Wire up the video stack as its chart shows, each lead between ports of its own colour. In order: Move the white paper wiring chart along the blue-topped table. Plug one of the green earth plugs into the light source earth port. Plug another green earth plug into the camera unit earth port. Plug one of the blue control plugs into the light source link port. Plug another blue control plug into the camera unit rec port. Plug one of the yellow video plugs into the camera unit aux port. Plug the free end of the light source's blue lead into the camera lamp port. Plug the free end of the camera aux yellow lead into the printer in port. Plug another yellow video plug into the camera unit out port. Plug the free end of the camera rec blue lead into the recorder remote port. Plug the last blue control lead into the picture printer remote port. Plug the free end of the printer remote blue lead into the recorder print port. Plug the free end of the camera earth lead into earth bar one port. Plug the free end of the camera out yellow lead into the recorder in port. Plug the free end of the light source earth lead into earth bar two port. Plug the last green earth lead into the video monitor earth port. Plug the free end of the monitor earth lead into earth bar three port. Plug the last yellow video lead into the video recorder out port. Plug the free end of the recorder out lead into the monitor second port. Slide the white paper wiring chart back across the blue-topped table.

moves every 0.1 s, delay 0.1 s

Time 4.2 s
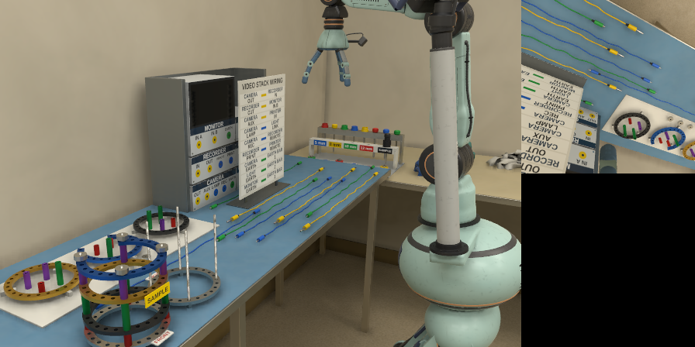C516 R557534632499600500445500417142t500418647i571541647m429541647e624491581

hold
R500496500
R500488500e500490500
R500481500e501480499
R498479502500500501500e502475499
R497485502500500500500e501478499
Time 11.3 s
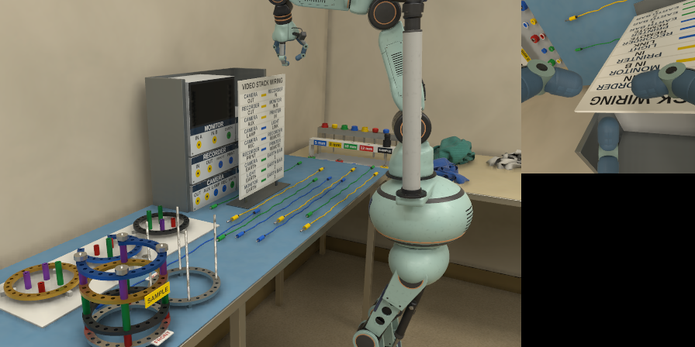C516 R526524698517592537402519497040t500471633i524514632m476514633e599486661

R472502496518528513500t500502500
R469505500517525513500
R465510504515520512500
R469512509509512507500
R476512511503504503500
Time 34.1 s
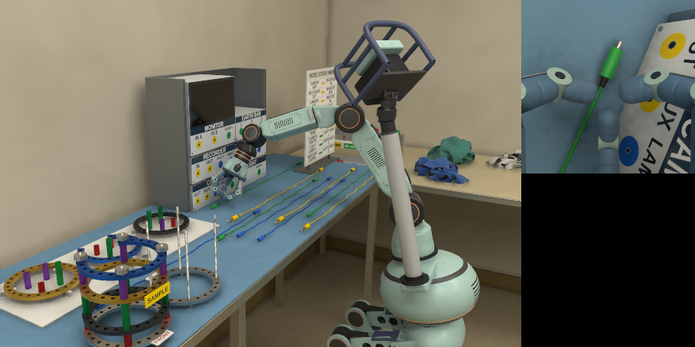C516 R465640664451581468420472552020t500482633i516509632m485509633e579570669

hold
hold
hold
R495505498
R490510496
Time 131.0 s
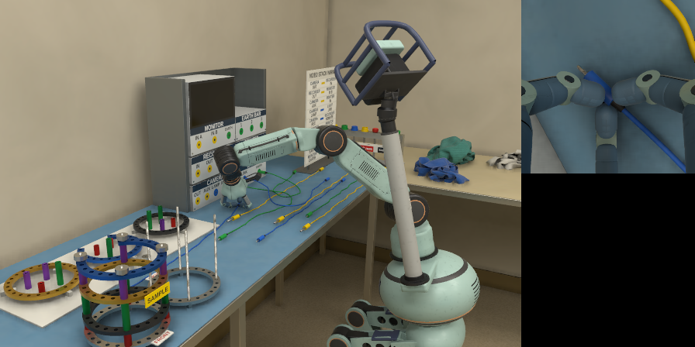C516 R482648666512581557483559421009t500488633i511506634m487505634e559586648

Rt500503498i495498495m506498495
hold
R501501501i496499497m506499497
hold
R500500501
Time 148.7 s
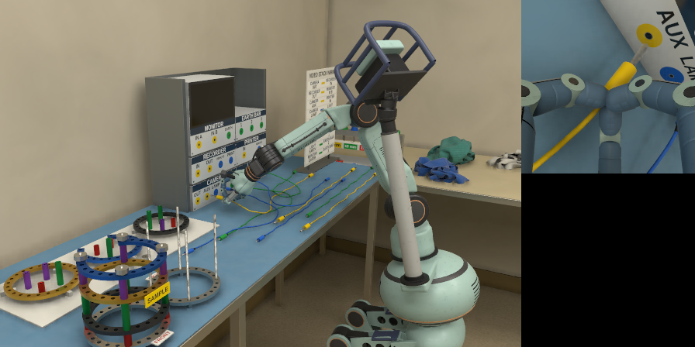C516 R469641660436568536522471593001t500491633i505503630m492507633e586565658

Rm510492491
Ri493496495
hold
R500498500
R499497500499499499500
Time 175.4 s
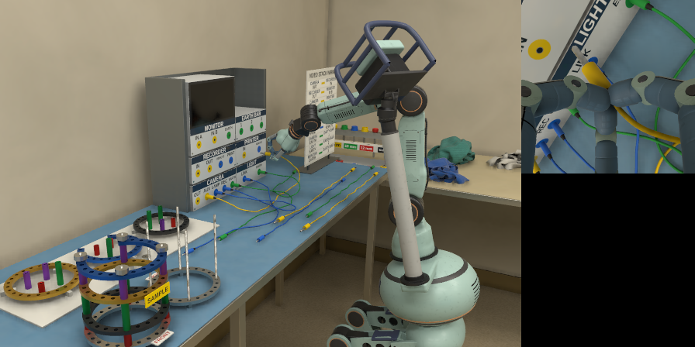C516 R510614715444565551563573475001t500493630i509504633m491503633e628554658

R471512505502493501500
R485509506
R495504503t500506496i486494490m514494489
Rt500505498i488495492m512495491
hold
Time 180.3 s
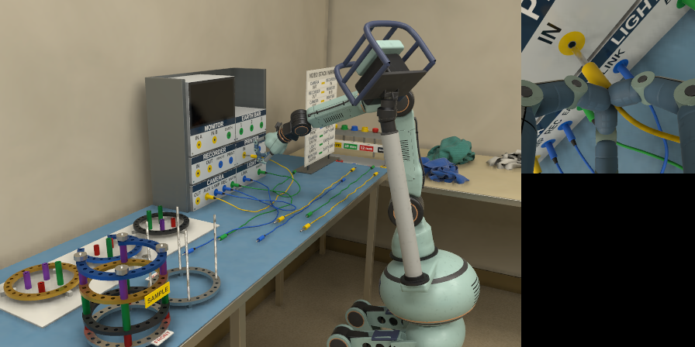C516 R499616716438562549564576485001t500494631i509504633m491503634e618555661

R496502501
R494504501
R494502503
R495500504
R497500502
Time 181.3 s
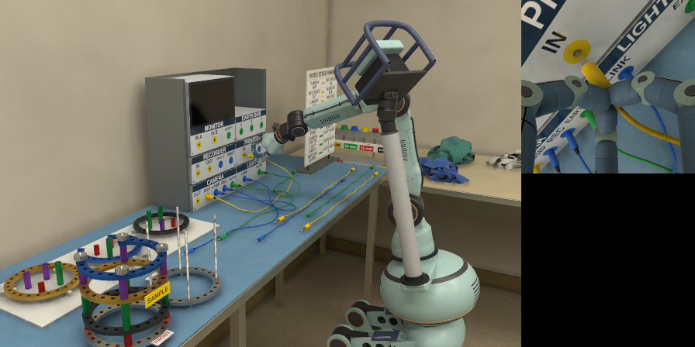C516 R496616718438561549563576485001t500494631i509504633m491503634e615555662

hold
R499500500
R497499502500501499500
R494499503499501499500
R492500504t500506496i487494490m514494489
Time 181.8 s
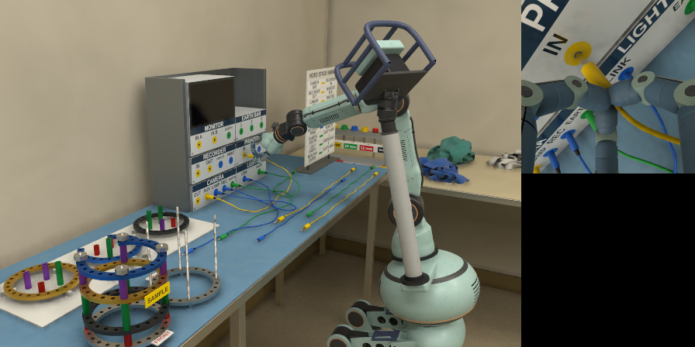C516 R496616718439562550564575484001t500494631i508504633m491503634e614555662

R491501505i486493489m515493488
R491500505t500507495i485492487m516492487
R491500505t500507495i484491487m517491486
R489501506
R488501507
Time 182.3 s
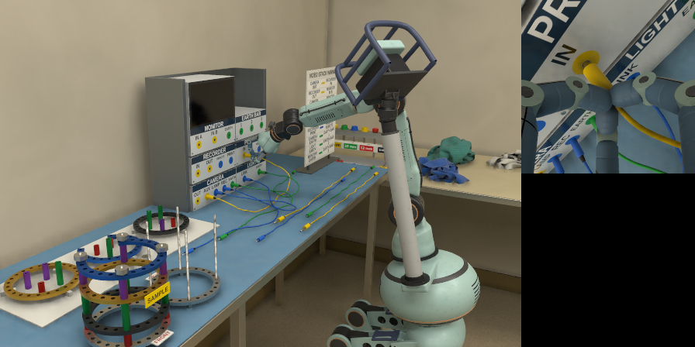C516 R493616720439563549564575484001t500495630i508505633m491504634e611556663

R490501506
R490501506
R489501506
R491501505
R495502503
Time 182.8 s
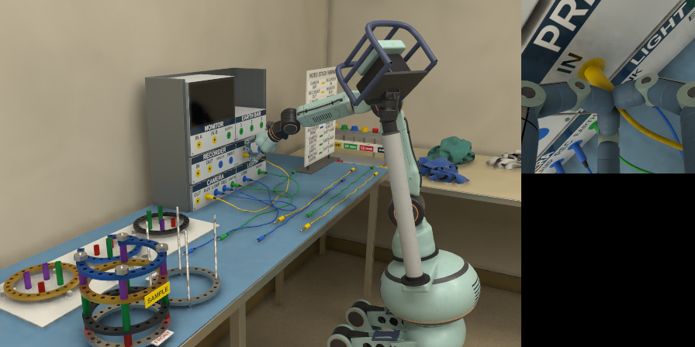C516 R491616721440563549564575484001t500496629i509507633m491506633e608557664

R498502501
R501501500
R502501499
R502501499
hold
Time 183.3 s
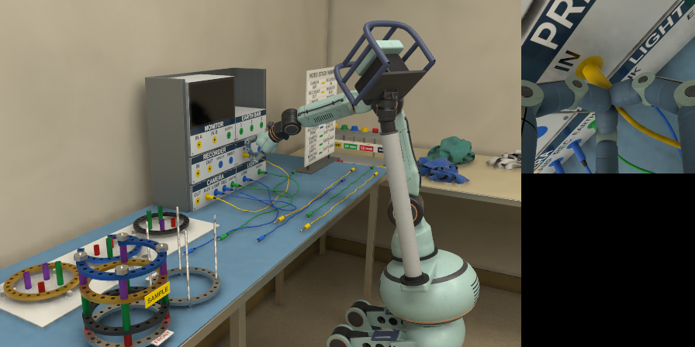C516 R492616720439562549564575484001t500494630i508504634m491503634e610556664

hold
Rt500507496i486493488m515493488
Rt500505497i488494490m513494490
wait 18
R501499499t500504497i489495491m512495491
R502497499t500499499i495499495m506499494
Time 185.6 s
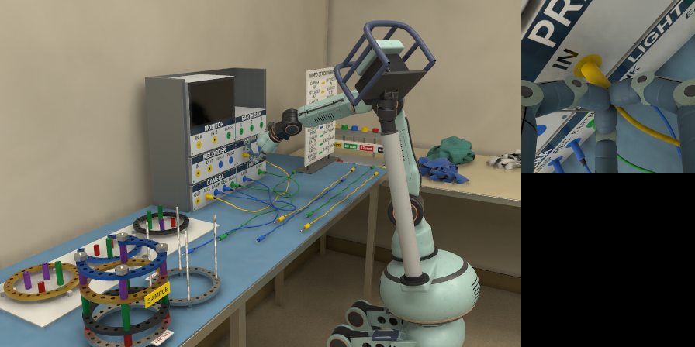C516 R492616720439562549564575484001t500494631i508504634m491503634e610556663

R507489496500501500500t500492501i503503498m497504498
R516481495500503499500t500489502i507505499m494506499
R533485507500509498500t500491502i508505500m493505499
R547499523500515496500i505503501m495503501
R555506533500518495500
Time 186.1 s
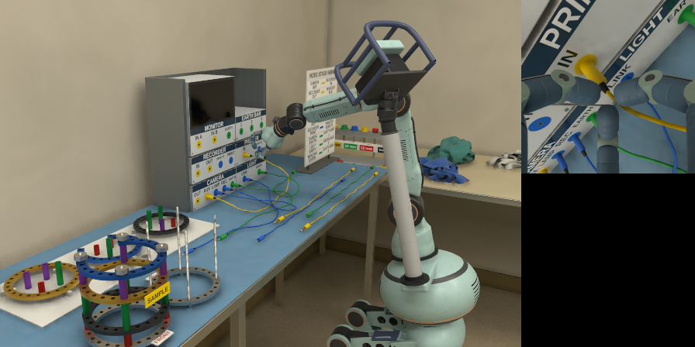C516 R500611720443563553564574480016t500484633i513508632m486508632e617555661

R558509537500521495500
R560510538500523494500
R560511538500524494500
R558511536500524495500
R558513535500525497500
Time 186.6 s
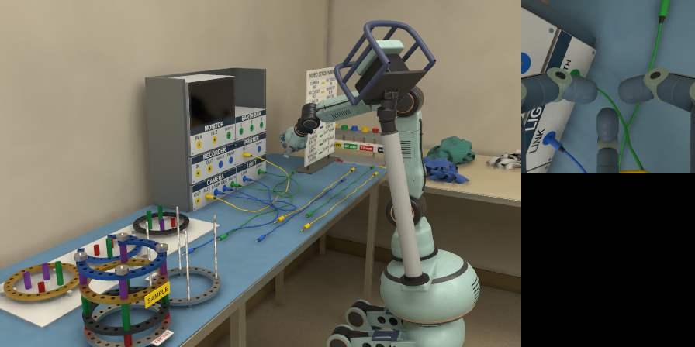C516 R532616740473567569557569455020t500482633i515509633m484509633e623554656

R559515535499526498500
R558516534498527500500
R557518532498528502500
R557520530497529504500
R556522529497529507500
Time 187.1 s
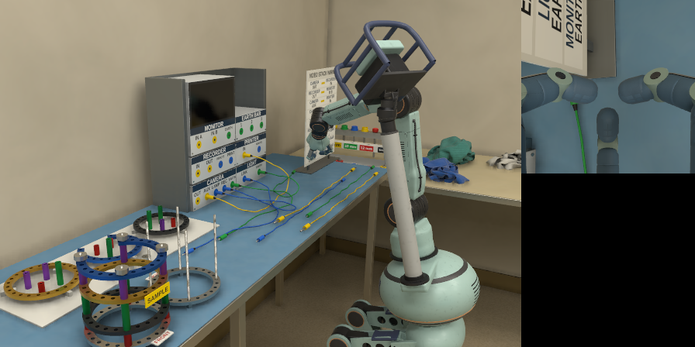C516 R564624759507570571530566431020t500482633i515509633m484509633e618554655

R555523528497530509500
R553524525497530512500
R550525522498529514500
R539520517499524511500
R527514512500517508500
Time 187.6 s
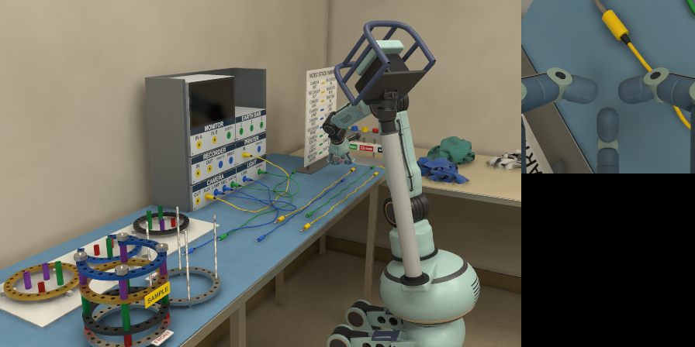C516 R594637773527578556476562425020t500482633i515509633m484509633e610557664

R515508506500509504500
R505502501500503501500
R500500500
hold
R500501501
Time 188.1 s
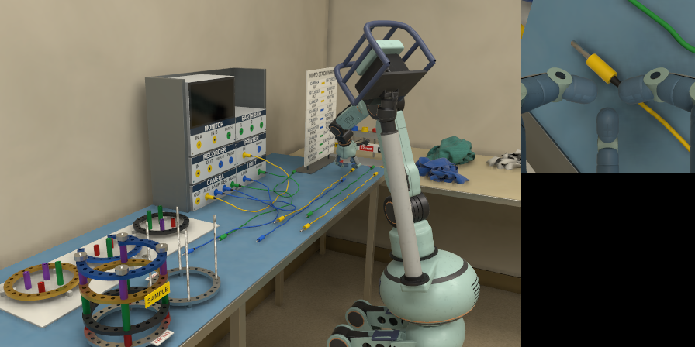C516 R602641776530581551459559430020t500482633i515509633m484509633e608557668

R503505506
R506510511
R506513511
R505513508
R502512504
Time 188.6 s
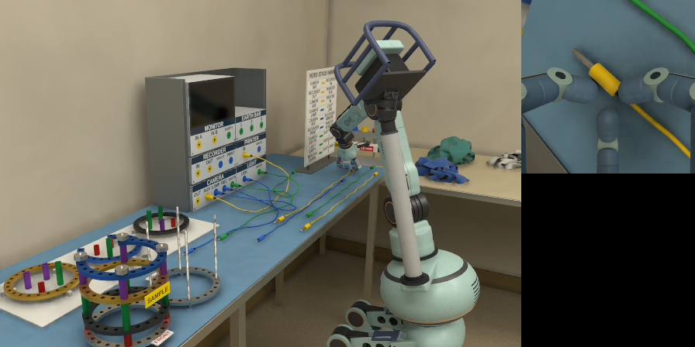C516 R604645780530581551460559430020t500482633i515509633m484509633e607559672

R501510501
R500506499
Rm500501500
hold
Rm500503501
Rt500505500i496499501m505500501
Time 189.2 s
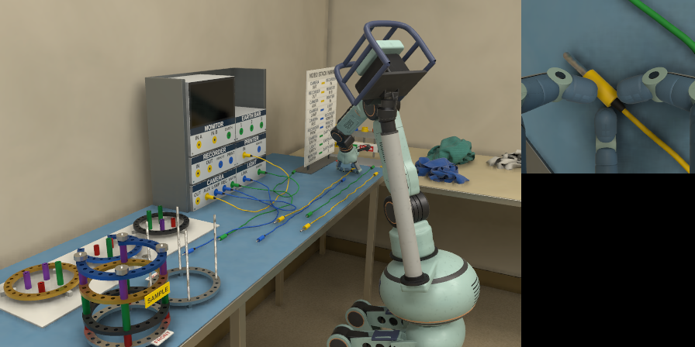C516 R604648781529581551460559430019t500482633i515507632m484507632e607559674

hold
Rt500505500i495499500m505499500
Rt500499500i495498500m505498500
Rt500501499i497498498m503499498
Rt500504498i495497496m506498496
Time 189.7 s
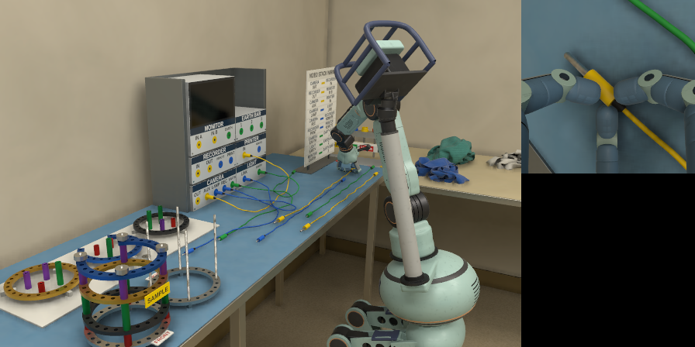C516 R604648780529581551460559430013t500484633i512506634m488506634e607559674

Rt500504498
R501502501
R501501501
R501500501
R501499500
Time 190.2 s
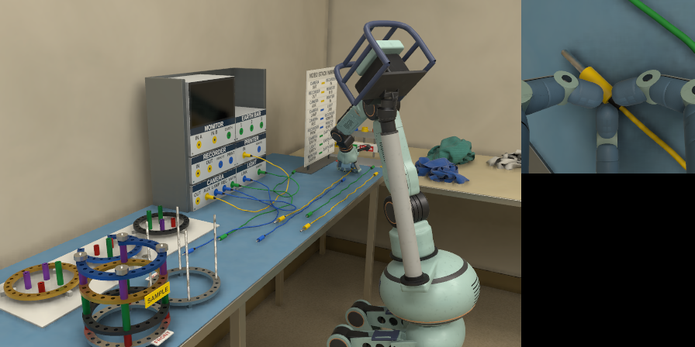C516 R604648781530581551460559430008t500487631i510505632m490505632e607559674

R500498500i496498498m503498498
R500497500t500502500i495498497m504498497
R500494500i494498497m505497497
R500489500t500503499i494498496m506497496
R500482500i493497496m507497496
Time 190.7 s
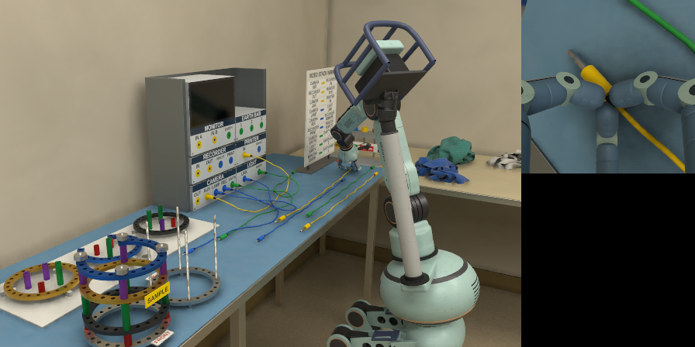C516 R605646781530581551460559430006t500488631i509504632m490505632e607559673

R500477500t500503499i493497495m507497495
R500485500t500503499i492497495m508497495
R500495501
Rt500502499
Ri492497495
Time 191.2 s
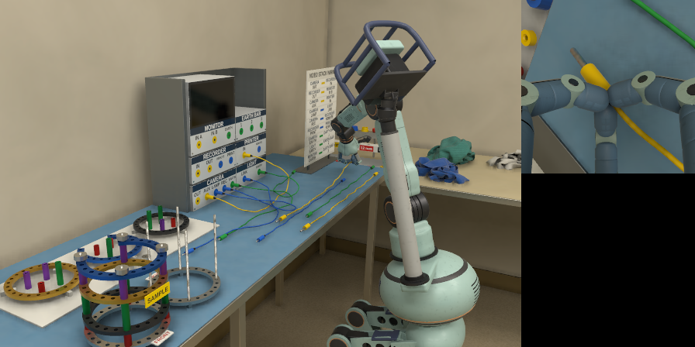C516 R604639781530581551460559430003t500492629i509503632m491503631e608558670

R498499498t500503499i490496494m510496494
R489494489498498498500t500505497i487495491m513495491
R478488478496496496500t500506497i486494490m514494490
R465480466494494494500t500507496i485494489m515494489
R456475458493492493500
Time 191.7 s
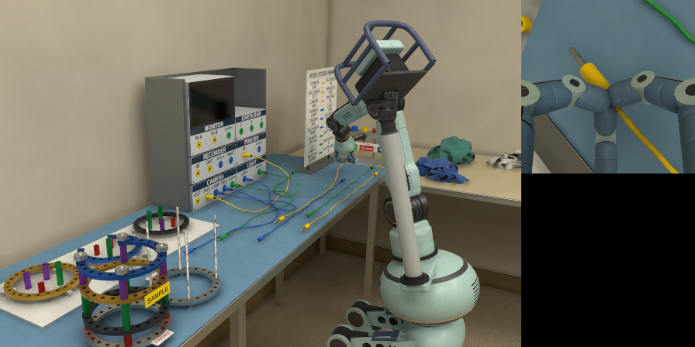C516 R598635774531582549465558426002t500493630i509503632m491503632e608557667

R452473454492490493500i485493488
R452474453492490492500t500507496m516493488
R451475452493489492500
R450477452494487493500
R450480450496485494500
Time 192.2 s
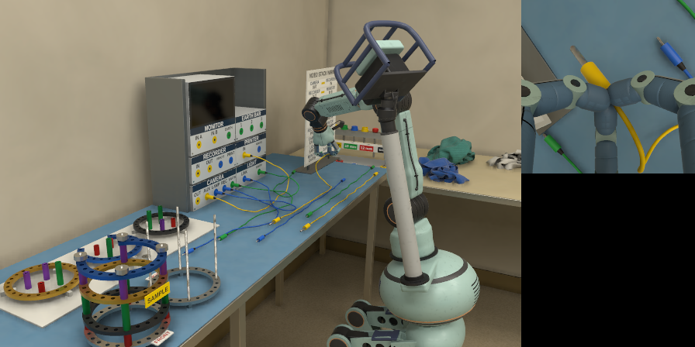C516 R572621748534582545489551415001t500493630i509503633m491503633e612556661

R451484450497484496500
R451488449498482497500
R452492450500481498500
R450496448502479501500
R451499449502478503500
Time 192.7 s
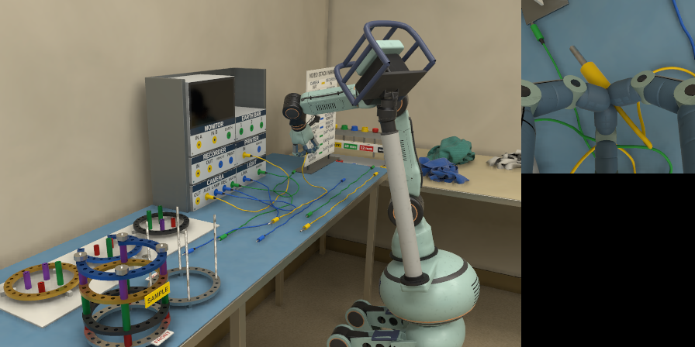C516 R545613720524581554521550416001t500493630i509503633m491503633e613556662

R452503448502477504500
R454506449503478506500
R453510448503477508500
R454512449503477509500
R455514450502478509500
